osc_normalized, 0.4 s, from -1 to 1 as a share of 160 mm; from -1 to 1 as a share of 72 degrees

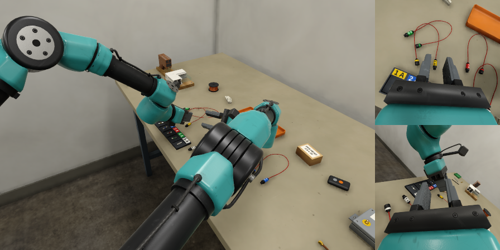R 780 -60 111, -17 98 7, 75 9 66, 35. L 825 66 63, 82 -14 -56, -18 -98 -1, 29. Camera 165 -393 600, 67 45 -59, 54 -84 -4

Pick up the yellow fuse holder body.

[0.082, 0.066, -0.045, -0.032, -0.048, 0.028, 0.27, 0.006, -0.007, 0.001, -0.001, 0.008, 0.001, 0.39]
